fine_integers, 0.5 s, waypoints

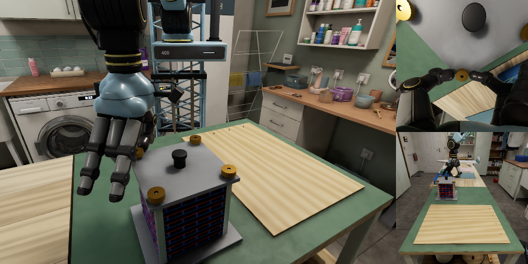R 831 -81 174, -1 0 -100, 96 -29 -1, 30, tips 0 -28 158, 30 124 157, 0 25 160, -30 120 161. Base. Camera 1213 17 413, -89 7 -44, 7 100 1
83090,-8124,17390,-25207,-18704,122,2989,0,-2782,15766,3034,12419,15724,0,2537,15971,-3034,11983,16127,0,0,0

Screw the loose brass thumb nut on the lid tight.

83081,-8196,17417,-25218,-18581,125,788,0,-2086,15494,3034,11719,16324,0,1321,15524,-3034,11670,16338,13,0,7
